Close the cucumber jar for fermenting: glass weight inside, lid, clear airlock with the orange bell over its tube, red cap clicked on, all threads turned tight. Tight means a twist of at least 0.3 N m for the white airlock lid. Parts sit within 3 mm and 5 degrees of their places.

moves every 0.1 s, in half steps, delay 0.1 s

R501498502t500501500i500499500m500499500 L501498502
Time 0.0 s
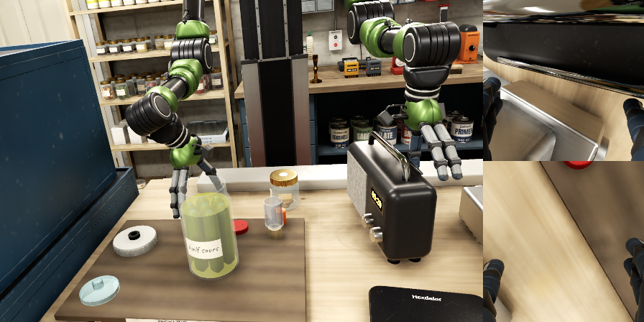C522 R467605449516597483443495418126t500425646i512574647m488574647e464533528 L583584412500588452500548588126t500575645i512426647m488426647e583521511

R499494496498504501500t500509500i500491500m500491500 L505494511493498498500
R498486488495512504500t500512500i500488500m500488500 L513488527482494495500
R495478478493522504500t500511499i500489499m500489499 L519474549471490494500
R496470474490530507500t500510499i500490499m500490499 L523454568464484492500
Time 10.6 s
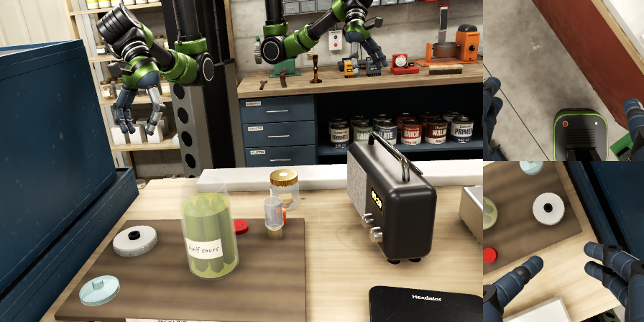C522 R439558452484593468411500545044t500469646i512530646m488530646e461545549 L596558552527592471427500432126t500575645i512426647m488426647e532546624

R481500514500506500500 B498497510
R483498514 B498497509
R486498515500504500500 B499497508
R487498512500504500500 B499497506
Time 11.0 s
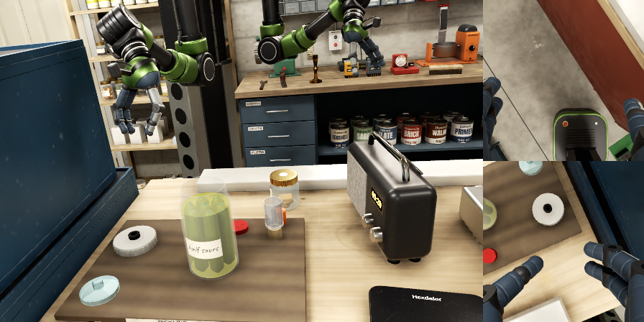C522 R439559452484593468411500545044t500469646i512530646m488530646e462545549 L596558555527592472429500430126t500575645i512426647m488426647e529546625

R488500510500504500500 B499498505
R492500507 B499498505
R492498507500502500500
B500499502
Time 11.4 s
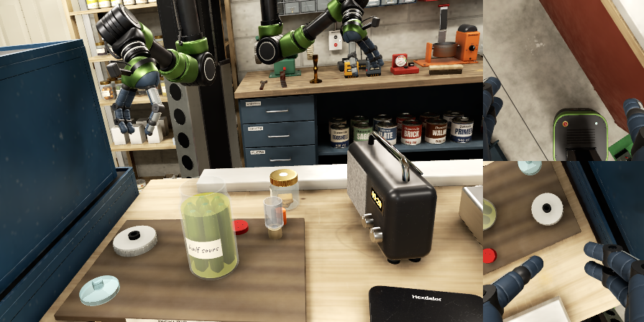C522 R438559452484593468411500545044t500469646i512530646m488530646e462545549 L596558556528592472430500429126t500575645i512426647m488426647e528546626

R495498504
hold
hold
hold
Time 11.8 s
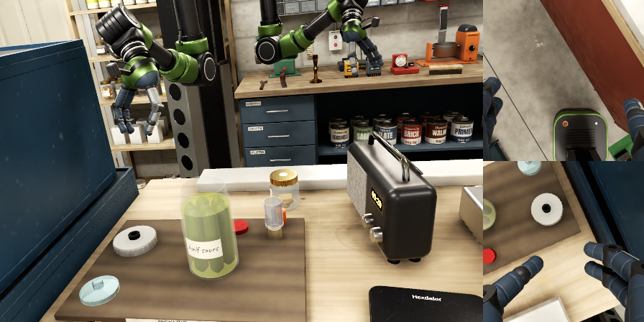C522 R438558452484593468411500545044t500469646i512530646m488530646e463545548 L596558557528592473430500428126t500575645i512426647m488426647e527546626

R496508474500508500500
R494518445500518500500
R492532414498526501500
R491542396498532501500
R490550386498536501500
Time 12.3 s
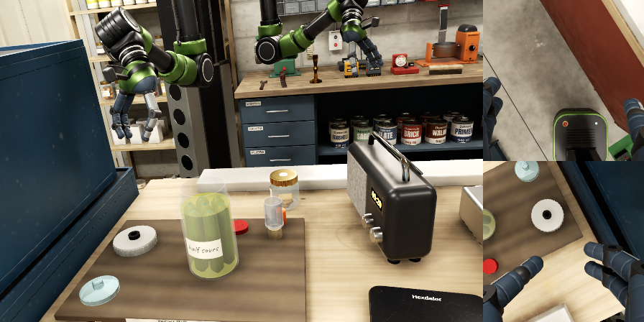C522 R437561446481593470414500552044t500469646i512530646m488530646e460546544 L596558557528592473430500429126t500575645i512426647m488426647e527546626

R489552382497538503500
R491554381497538503500
R491556381497538503500
R491556381496538501500
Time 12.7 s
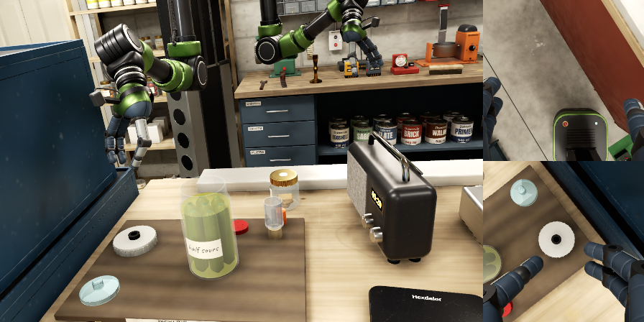C522 R436568429476593473425499566044t500469646i512530646m488530646e457545533 L596558557528592473430500429126t500575645i512426647m488426647e527546626

R489556382496538501500
R489556382496538501500
R489558382496536501500
R489558384496536501500
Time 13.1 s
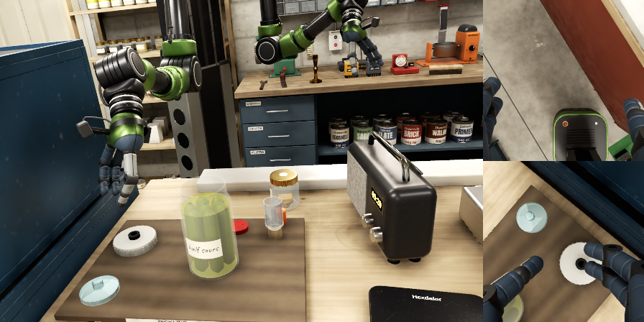C522 R434578408469593479442499582044t500469646i512530646m488530646e455543518 L596558557528592473430500429126t500575645i512426647m488426647e527546626

R490556388497536503500
R491548398497534503500
R494540414497528503500
R496526445498518501500
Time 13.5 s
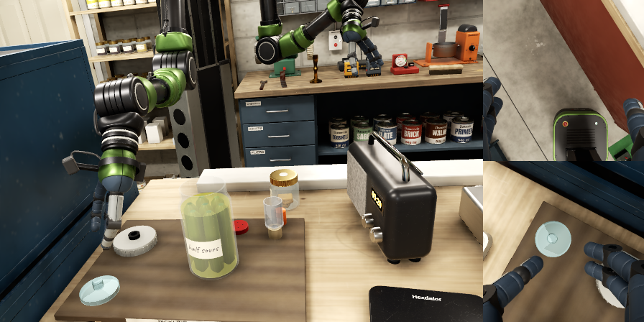C522 R432588390464592485459499591044t500469646i512530646m488530646e454537501 L596558557528592473430500429126t500575645i512426647m488426647e527546626

hold
hold
hold
hold
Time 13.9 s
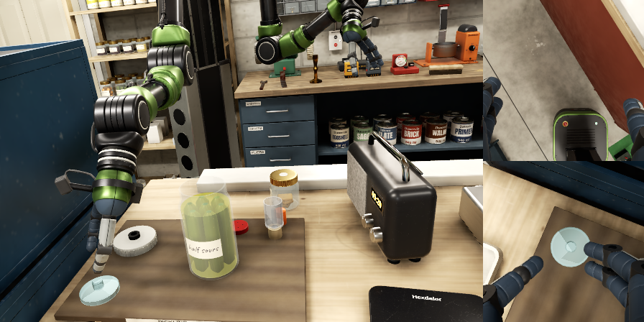C522 R432591383463592487467499594044t500469646i512530646m488530646e454533493 L596558557528592473430500428126t500575645i512426647m488426647e527546626

hold
R488510502504500486500t500504500i500496500m500496500
R480524502508500472500t500505500i500495500m500495500
R471534503513500460500t500505500
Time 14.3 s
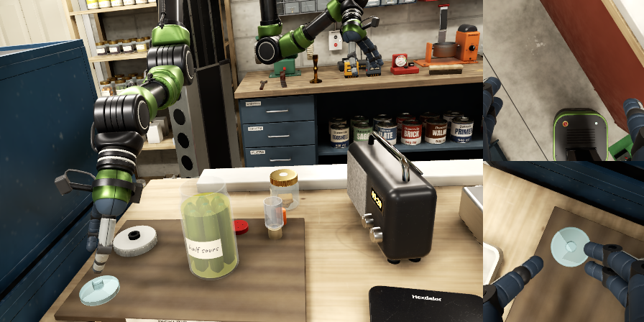C522 R432591383463592487467500594044t500469646i512530646m488530646e454533492 L596558557528592473430500428126t500575645i512426647m488426647e527546626

R470540505514500456500t500505500i500495500m500495500
R474542504516500455500t500505500i500495500m500495500
R480542504514500456500t500501500i500499500m500499500
R488540502511500467500t500508498i500495499m500495499
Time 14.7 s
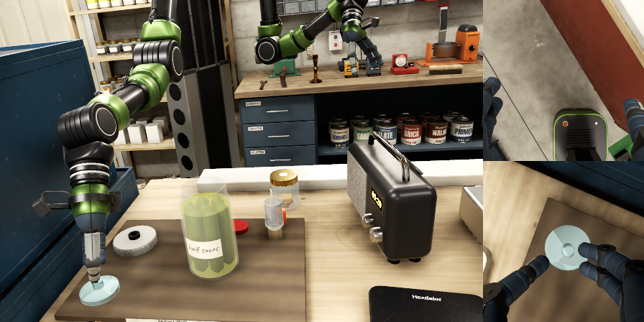C522 R428597383482598494467500594031t500476646i512524646m488524646e448528486 L596558557528592473430500429126t500575645i512426647m488426647e527546626

R495534504506500479500t500501500i500498500m500498500
R499524504t500507498i500495499m500495499
R499512504501500496500t500498501i500500501m500500501
hold
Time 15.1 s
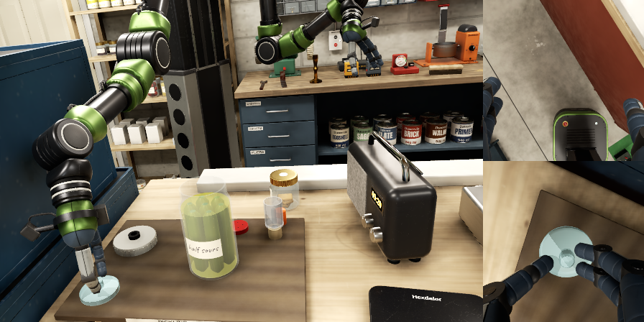C522 R427605383499600500467500594022t500481645i512520646m488520646e443522480 L596558557528592473430500428126t500575645i512426647m488426647e527546626

Rt500496501
hold
hold
hold
hold
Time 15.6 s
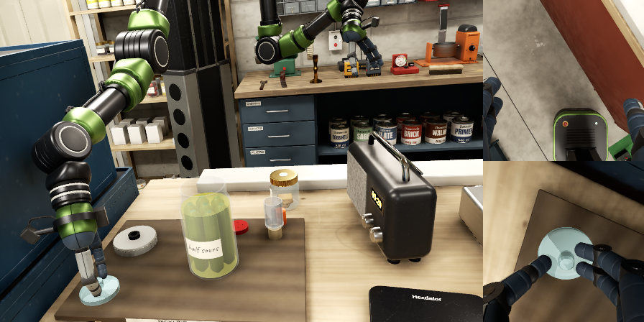C522 R427605383500600500467500594025t500478645i512520647m488520647e442522479 L596558557528592473430500428126t500575645i512426647m488426647e527546626

R503496503
hold
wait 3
Rt500505500i500494500m500494500
hold
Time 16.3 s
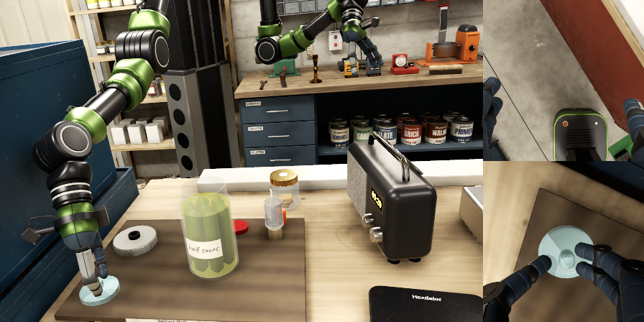C522 R427605383500600500467500594025t500478645i512520647m488520647e442522479 L596558557528592473430500428126t500575645i512426647m488426647e527546626

Rt500505500i500494500m500494500
Rt500505500i500494500m500494500
Rt500505500i500494500m500494500
Rt500505500i500494499m500493499
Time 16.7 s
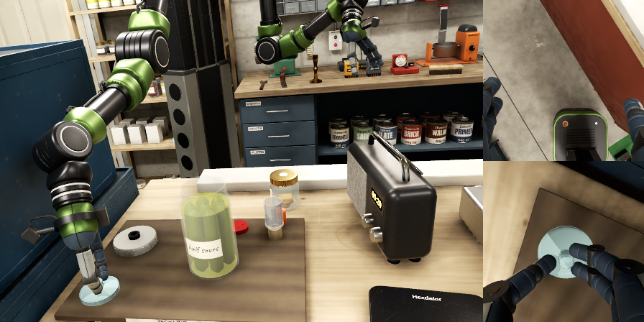C522 R427605383500600500467500594013t500484645i512514647m488514647e442522479 L596558557528592473430500428126t500575645i512426647m488426647e527546626

Rt500502499i500497499m500497499
Rt500506497i500495497m500495497
Rt500510495i500493496m500493496
Ri500493497m500492497
R499486504500498500500
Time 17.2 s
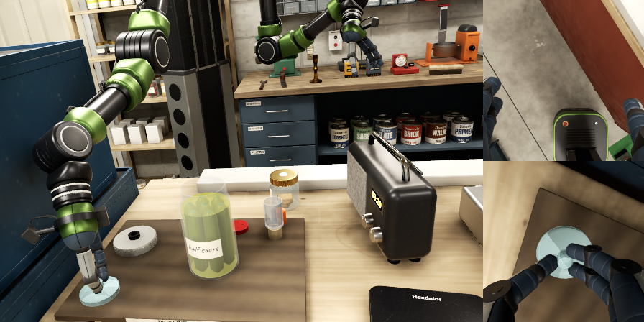C522 R427605383500600500467500594009t500486645i512511647m488512647e442522479 L596558557528592473430500428126t500575645i512426647m488426647e527546626

R499468504500492500500
R502444506500482500500m500492497
R506420505498470501500i500492497
R513402507500460500500
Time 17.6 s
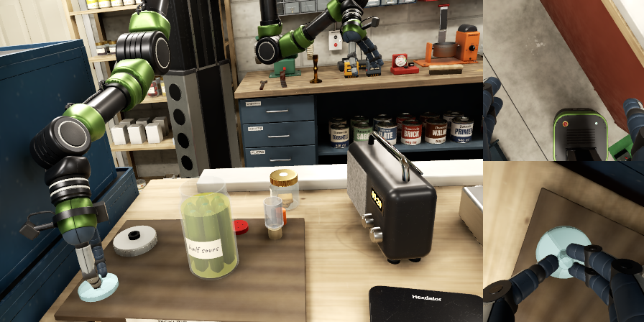C522 R427603383500600500464500593008t500487645i512512647m488512647e442523481 L596558557528592473430500428126t500575645i512426647m488426647e527546626

R519392509500452500500
R529388512500448500500
R538390513500448500500
R550394518499448498500
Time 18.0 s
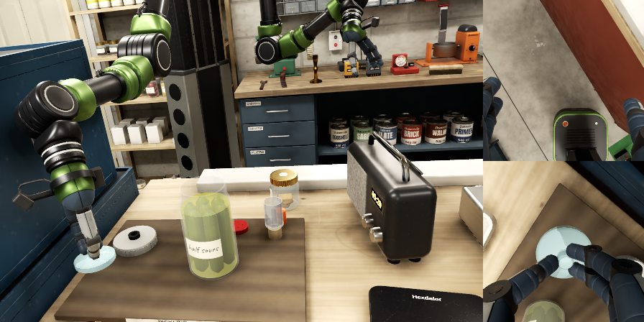C522 R430586384500600500442500582008t500487645i512512647m488512647e443524482 L596558557528592473430500428126t500575645i512426647m488426647e527546626

R561400521502448499500
R570408524502446499500
R579416526500446500500
R588426527500446500500
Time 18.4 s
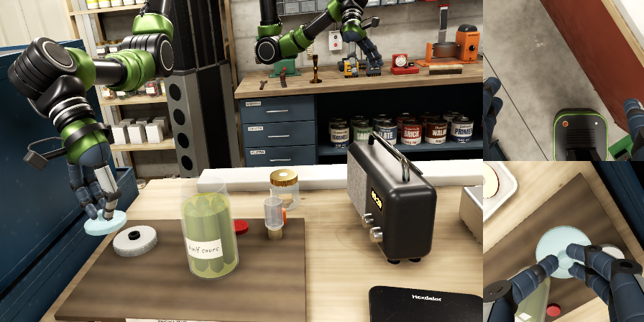C522 R439571387500600500422500562008t500487645i512512647m488512647e445524482 L596558557528592473430500428126t500575645i512426647m488426647e527546626

R595438529502448499500
R600448532502448499500
R604458533501448497500
R607470534499448498500
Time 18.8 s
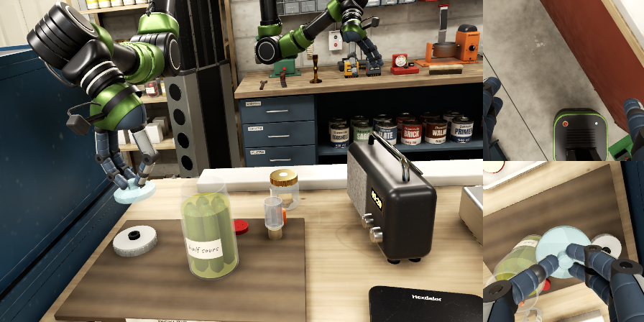C522 R453560391499600500407500537008t500487645i512512647m488512647e449525481 L596558557528592473430500428126t500575645i512426647m488426647e527546626

R607482536499448498500
R600496532500452500500
R584508528500458500500
R561514521502468499500
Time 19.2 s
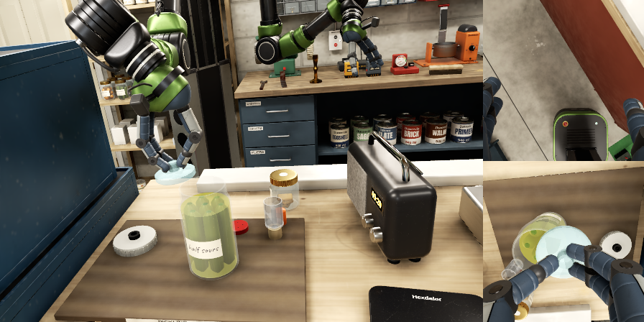C522 R470557396500600499400500510008t500487645i512512647m488512647e456525481 L596558557528592473430500428126t500575645i512426647m488426647e527546626

R534512515
hold
hold
hold
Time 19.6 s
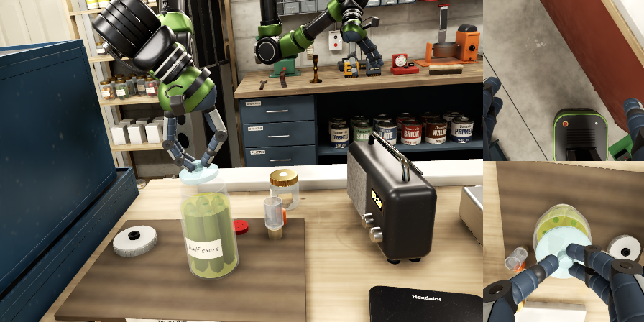C522 R477559398500600500400500496008t500487645i512512647m488512647e459525481 L596558557528592473430500428126t500575645i512426647m488426647e527546626

hold
hold
R502506499
R503518495
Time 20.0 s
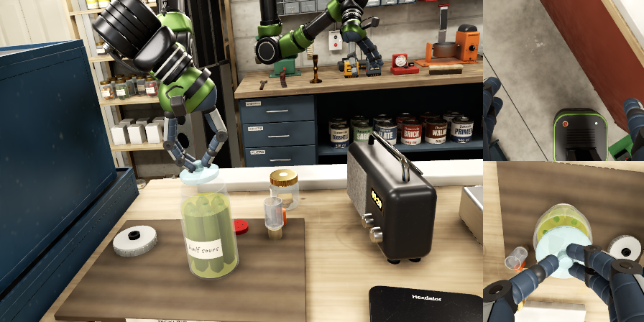C522 R477560398500600500400500496008t500487645i512512647m488512647e459525481 L596558557528592473430500428126t500575645i512426647m488426647e527546626

R503532495
R503540497
R502544499
R501542502
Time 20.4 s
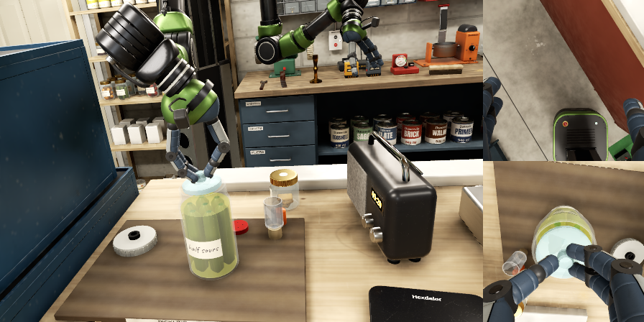C522 R478565397500600500400500496008t500487645i512512647m488512647e459525481 L596558557528592473430500428126t500575645i512426647m488426647e527546626

R499534503
R499526504
hold
hold
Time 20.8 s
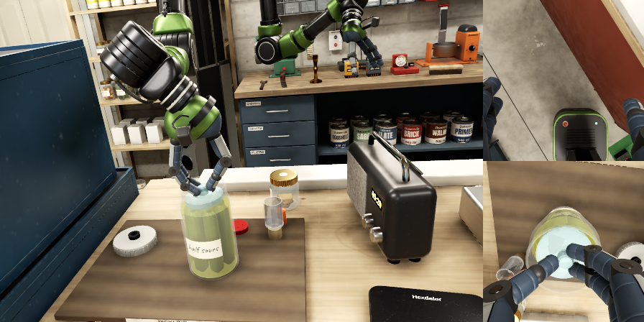C522 R478571397500600500400500496008t500487645i512512647m488512647e459526482 L596558557528592473430500428126t500575645i512426647m488426647e527546626

hold
Rt500508497m500491496
hold
hold
